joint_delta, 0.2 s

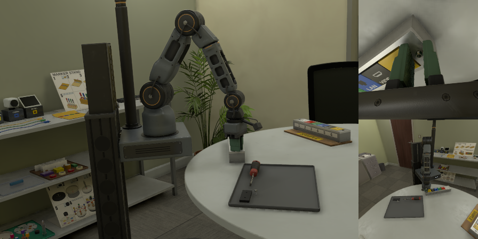R joints 26 24 134 1 22 -167, 351 -139 62, 1 0 -100, -63 -78 -1, 16. Torso joints 463. Base. Camera 12 -1572 483, 8 98 -20, 99 -10 -7

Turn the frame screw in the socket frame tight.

R499496501498502506491 B500500500
